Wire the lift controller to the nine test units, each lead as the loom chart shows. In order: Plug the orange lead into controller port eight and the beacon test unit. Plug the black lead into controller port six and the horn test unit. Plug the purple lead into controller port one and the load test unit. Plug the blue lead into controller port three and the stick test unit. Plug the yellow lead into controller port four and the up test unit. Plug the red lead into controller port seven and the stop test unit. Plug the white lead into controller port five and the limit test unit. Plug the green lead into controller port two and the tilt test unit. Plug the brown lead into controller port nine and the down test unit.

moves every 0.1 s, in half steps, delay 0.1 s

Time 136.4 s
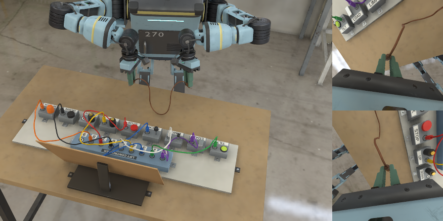C545 R480773559504599490465492407013e405709589 L542773558509596473443527577013e614714582

R501500502
hold
R500500500
L500500500
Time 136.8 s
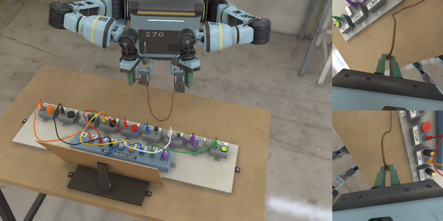C545 R480773560505599490465492407013e404709590 L542773558509596473443527578013e614714582

B500499499
B504496490
B511490473
B517482455
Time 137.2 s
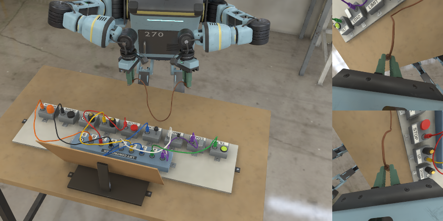C545 R475772560504599489462492408013e400709592 L537772556508596472446527579013e609714577

R495504494502500499500 B522477444
B523475440
B522477443
B518481452
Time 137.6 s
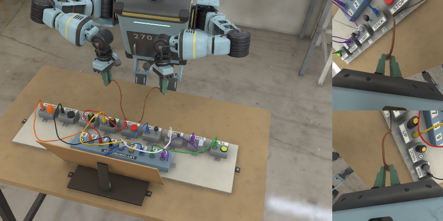C545 R446773558503599489446493416013e378709603 L506773544504596472460527588013e581714553

R503498503 B511488469
B504495487
hold
hold
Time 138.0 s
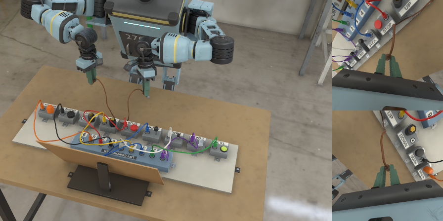C545 R436773559502599489442493419013e371709608 L496773542502596472465527590013e571714546

hold
hold
hold
hold
